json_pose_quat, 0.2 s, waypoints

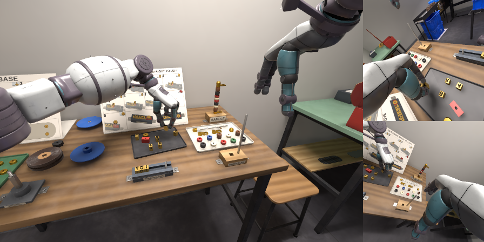R 659 -218 282, 0 0 -100, 100 0 0, 119, tips 21 -14 152, 30 130 154, 6 130 155. L 872 84 78, 0 3 -100, 22 97 3, 4, tips 22 -40 153, 24 -73 155, 9 -54 80. Camera 268 2 423, 88 2 -48, 3 -100 0
{"right": {"position": [0.659, -0.218, 0.282], "rotation": [0.001, -0.707, -0.707, -0.001], "gripper": 0.119, "thumb": [0.021, -0.014, 0.152], "index": [0.030, 0.130, 0.154], "middle": [0.006, 0.130, 0.155]}, "left": {"position": [0.872, 0.084, 0.078], "rotation": [0.003, -0.112, -0.994, -0.014], "gripper": 0.004, "thumb": [0.022, -0.040, 0.153], "index": [0.024, -0.073, 0.155], "middle": [0.009, -0.054, 0.080]}}

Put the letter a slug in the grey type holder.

{"right": {"position": [0.659, -0.217, 0.283], "rotation": [0.000, -0.707, -0.707, -0.001]}, "left": {"position": [0.836, 0.090, 0.078], "rotation": [0.005, 0.056, -0.998, -0.005], "gripper": 0.000, "thumb": [0.023, -0.048, 0.151], "index": [0.026, -0.065, 0.153], "middle": [0.009, -0.055, 0.079]}}
